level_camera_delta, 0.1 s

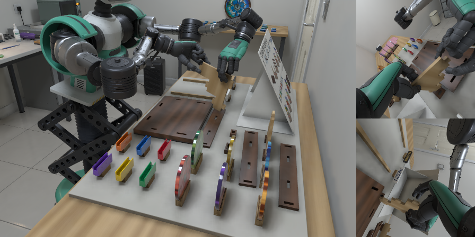R 92 330 1044, 68 48 -55, 63 -1 78, 36, tips 15 21 125, 24 72 126, 7 72 125, -10 41 65, -22 39 59. L 171 343 978, -3 100 -3, 66 4 75, 3, tips 15 -37 124, 23 -55 125, 6 -55 125, -10 -42 56, -22 -42 51. Base. Camera 501, 0 46 89, 100 -1 0

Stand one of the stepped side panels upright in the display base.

R503503498499500499496t500504500i500497500m500498500r500501500l500500500 L500500500500500500497t502481493i499510496m499509495r499501501l501501501 B500500500
